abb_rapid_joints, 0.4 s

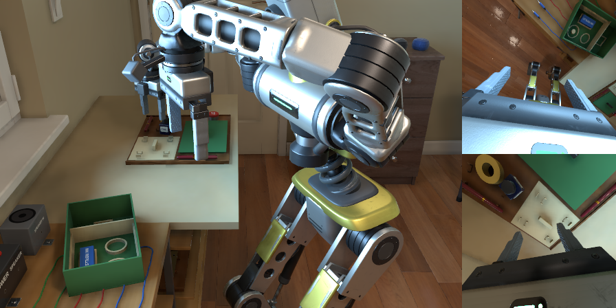R joints 82 110 -85 99 -88 87 -37, 244 -584 125, 0 0 -100, -43 90 0, 70. L joints 138 34 -106 97 -50 98 -120, 382 132 368, 0 0 -100, 0 -100 0, 110. Torso joints 342. Base. Camera 612 793 698, -38 -80 -46, -90 43 -2
T_ROB_R: MoveAbsJ [81.6,110.4,-85.2,99.1,-87.6,86.6,-36.8], vmax, fine, tool0;
T_ROB_R: g_MoveTo 69.9;
T_ROB_L: MoveAbsJ [137.6,33.5,-105.6,96.6,-50.1,98.0,-119.5], vmax, fine, tool0;
T_ROB_L: g_MoveTo 110.0;
Set_torso [342.4];
Set_base [0.0,0.0,0.0];

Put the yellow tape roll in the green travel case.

T_ROB_R: MoveAbsJ [82.2,112.6,-89.0,81.7,-86.4,84.4,-62.4], vmax, fine, tool0;
T_ROB_L: MoveAbsJ [137.6,33.5,-105.5,96.5,-50.0,98.1,-119.5], vmax, fine, tool0;
Set_base [-0.2,0.0,0.0];
